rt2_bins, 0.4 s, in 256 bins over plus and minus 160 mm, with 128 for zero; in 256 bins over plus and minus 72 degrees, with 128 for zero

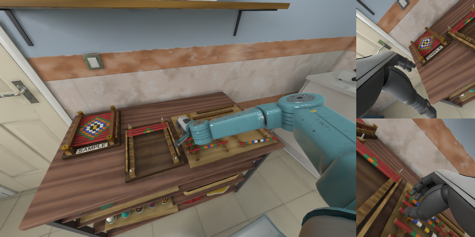R 548 -210 906, 31 -3 -95, 95 -7 31, 27, tips 14 26 125, 24 68 125, 6 68 125. L 367 336 1105, 0 0 -100, -100 0 0, 96, tips 15 12 123, 21 -106 124, 4 -106 125. Base. Head -22 41. Camera 148 -31 1369, 70 -28 -65, -37 -93 0

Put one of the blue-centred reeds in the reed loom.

0 82 68 126 129 140 128 183 128 128 128 128 128 128 128 128 128 128 128 128 128 128 128 0 128 128 128 128 128 128 128 128 128 128 128 128 128 128
